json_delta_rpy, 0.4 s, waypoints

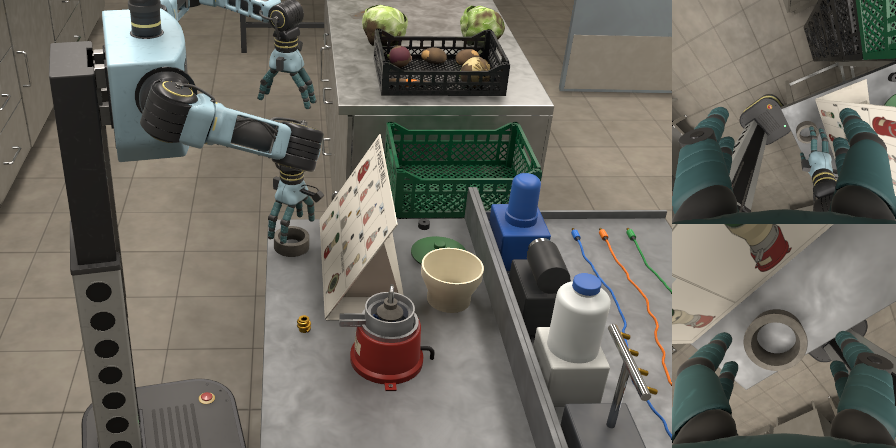R 382 58 77, -1 -1 -100, -74 -68 1, 108, tips 18 -62 131, 19 62 131, -19 62 131, -19 -62 131. L 420 295 320, 0 0 -100, 81 -58 0, 112, tips 19 66 131, 19 -66 131, -19 -66 131, -19 66 131. Base. Camera -1 -1744 1292, 22 81 -55, 97 -25 2

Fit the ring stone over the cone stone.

{"right": {"position": {"x": 0.2, "y": 16.5, "z": -6.0}, "rotation": {"roll": 0.5, "pitch": -0.3, "yaw": 0.7}, "index": {"index_x": 0.0, "index_y": 0.1, "index_z": -0.1}, "middle": {"middle_x": 0.0, "middle_y": -0.2, "middle_z": 0.1}, "ring": {"ring_x": 0.0, "ring_y": 0.3, "ring_z": 0.1}}, "left": {"position": {"x": 0.0, "y": -0.8, "z": -0.4}, "rotation": {"roll": 0.0, "pitch": 0.0, "yaw": -0.1}}, "base": {"forward": 0.1, "left": -0.1, "turn_left": 0.0}}
